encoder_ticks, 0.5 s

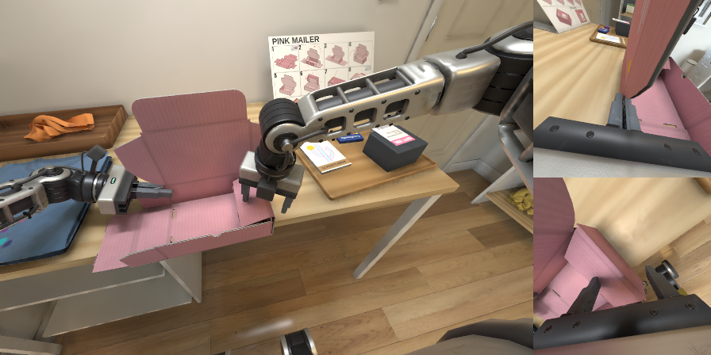R joints 100 33 -108 117 -96 69 -68, 391 -75 868, 14 9 -99, -45 -88 -14, 79. L joints 63 51 -84 75 -26 61 -100, 486 150 851, 0 -94 -35, -100 0 1, 2. Torso joints 355. Base. Head -13 46. Camera 119 -18 1230, 68 -15 -72, -22 -98 0
3180,2423,823,3382,953,2836,1278,79,2765,2631,1096,2901,1751,2741,908,2,355,0,0,2048,1905,2568

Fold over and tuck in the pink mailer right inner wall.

3163,2392,776,3386,710,2784,1094,40,2764,2630,1098,2895,1753,2747,902,0,355,0,0,2048,1906,2568
